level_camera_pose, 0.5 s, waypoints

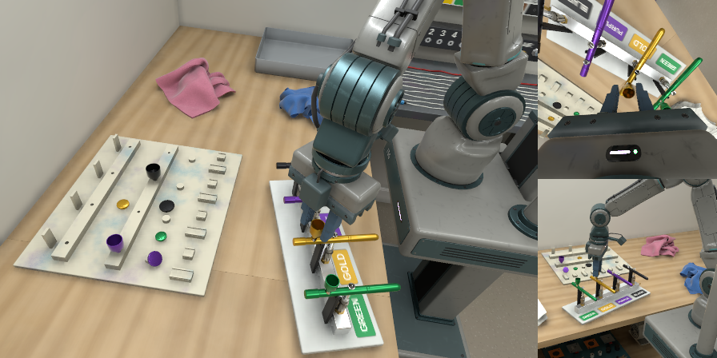R 111 403 321, 0 100 1, 68 1 -73, 30. Base. Camera 1341, 7 70 71, 100 -9 0
R528601330500600501568501427030 B500500500

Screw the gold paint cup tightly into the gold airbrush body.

R528601330500600501556501417010
